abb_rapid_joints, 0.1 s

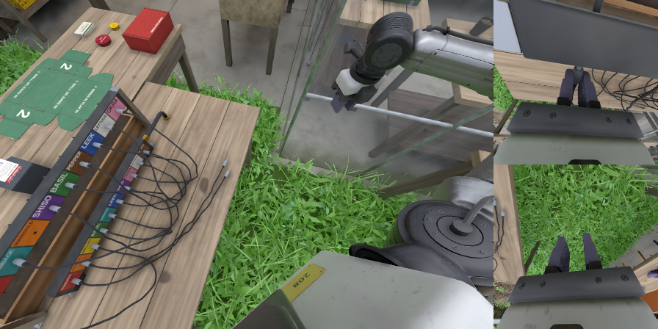R joints 59 95 -55 129 95 -92 55, 330 -450 333, 0 0 -100, -34 -94 0, 25. L joints 94 93 -106 102 87 -78 48, 371 589 223, 0 0 -100, 63 -78 0, 12. Torso joints 416. Base. Head -35 69. Camera 206 -32 739, 30 -21 -93, -57 -82 0
T_ROB_R: MoveAbsJ [59.4,94.6,-54.9,128.5,94.7,-92.1,54.9], vmax, fine, tool0;
T_ROB_R: g_MoveTo 25.5;
T_ROB_L: MoveAbsJ [94.1,92.9,-106.5,102.0,87.1,-77.7,48.3], vmax, fine, tool0;
T_ROB_L: g_MoveTo 12.4;
Set_torso [415.8];
Set_base [0.0,0.0,0.0];
Set_head [-35.0,68.8];

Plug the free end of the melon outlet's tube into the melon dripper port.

T_ROB_L: MoveAbsJ [94.0,92.6,-106.5,101.5,87.2,-77.6,48.2], vmax, fine, tool0;
T_ROB_L: g_MoveTo 0.1;
Set_base [0.1,0.1,0.0];
